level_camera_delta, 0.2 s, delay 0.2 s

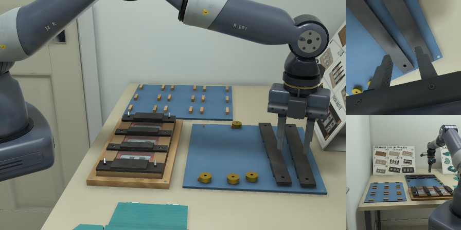R 238 415 796, -1 100 1, 94 1 -34, 40. Base. Camera 480, -1 40 92, 100 2 0

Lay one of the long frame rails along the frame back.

R523509482500473500500 B500500500
